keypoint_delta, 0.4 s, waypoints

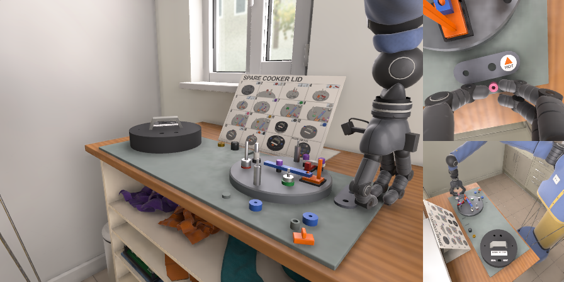R 332 266 477, 3 100 2, 86 -3 51, 16, tips 0 -19 159, 15 18 160, -15 19 161. Base. Camera 278, 0 27 96, 100 1 0

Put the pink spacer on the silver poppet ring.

R500500500508499505491500495t500502500i500496500m500491500 B500500500
